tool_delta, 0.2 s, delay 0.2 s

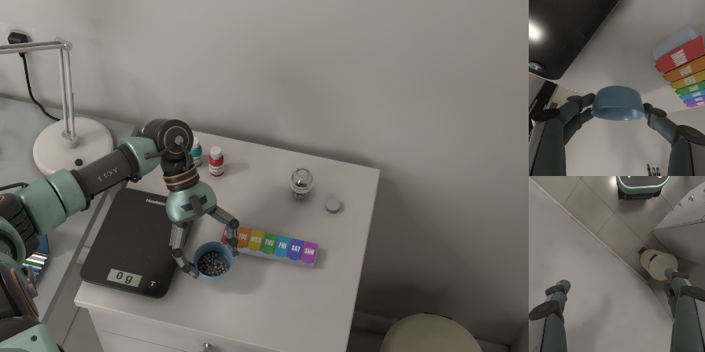R 461 967 223, 0 100 0, -51 0 86, 126, tips 0 -75 146, 12 74 147, -12 74 147. L -69 1109 656, 32 78 -54, 87 -2 49, 62, tips 0 42 145, 12 -36 146, -12 -39 147. Camera 1175, 2 80 61, 100 -2 0

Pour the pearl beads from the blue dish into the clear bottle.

R500500500500500500500 L480534459504531524485t500486498i500512498m500511499
